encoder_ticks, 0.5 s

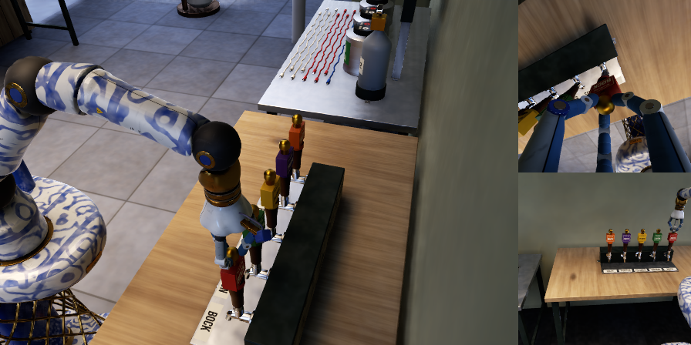R joints -14 36 -17 70 11 75 141, 606 41 306, 1 0 -100, -80 -60 -1, 23, tips 0 -18 147, 17 11 146, -18 10 146. Torso joints 572. Base. Camera 854 -404 941, -29 70 -66, 94 35 -4
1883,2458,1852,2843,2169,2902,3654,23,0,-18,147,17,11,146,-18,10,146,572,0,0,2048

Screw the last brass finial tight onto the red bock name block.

1851,2462,1801,2847,2198,2902,3919,28,0,-22,147,19,12,147,-21,11,147,572,0,0,2048
